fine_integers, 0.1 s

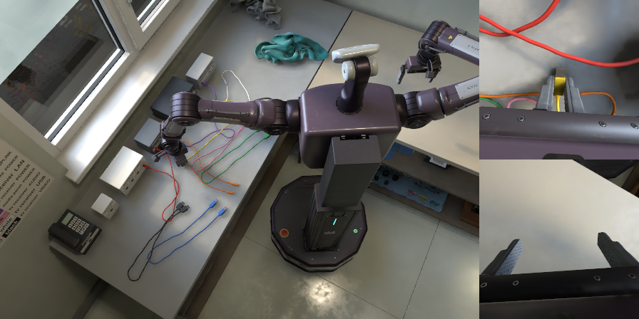R 329 -335 234, 0 0 -100, 0 100 0, 110. L 119 635 13, 0 0 -100, 88 47 -1, 14. Base. Camera -613 257 1561, 43 7 -90, -1 -100 -8
32897,-33517,23353,-1,-31390,11,11000,11858,63515,1324,-16148,-26943,95,1391,0,0,0

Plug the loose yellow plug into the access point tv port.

32899,-33508,23357,0,-31388,-10,11000,11861,63492,2418,-16148,-26943,93,505,-1,-8,-1
